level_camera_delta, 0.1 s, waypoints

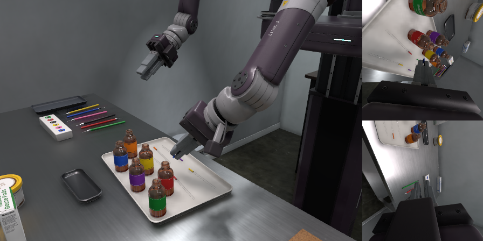R -115 227 882, -58 59 -56, -43 -81 -41, 14. L -8 319 570, -60 73 33, -73 -67 16, 3. Camera 1252, 0 40 92, 100 1 0

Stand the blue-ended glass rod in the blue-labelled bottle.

R500501499 L493494504494505508497
